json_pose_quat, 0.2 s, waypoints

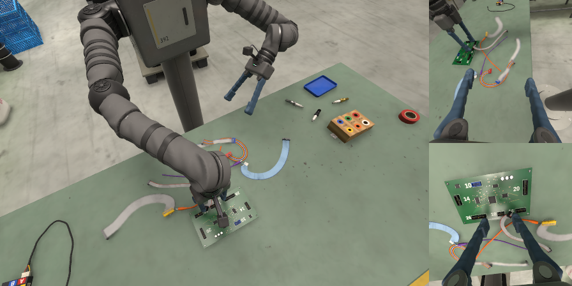R 687 -199 54, -9 -2 -100, -3 -100 2, 57. L 464 54 153, 19 -76 -63, -96 1 -29, 124. Camera 898 -252 692, -51 22 -83, 51 85 -9
{"right": {"position": [0.687, -0.199, 0.054], "rotation": [0.010, 0.999, -0.018, -0.044], "gripper": 0.057}, "left": {"position": [0.464, 0.054, 0.153], "rotation": [0.197, 0.590, -0.682, 0.385], "gripper": 0.124}}

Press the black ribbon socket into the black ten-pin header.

{"right": {"position": [0.688, -0.202, 0.054], "rotation": [0.030, 0.994, -0.097, -0.025], "gripper": 0.024}}
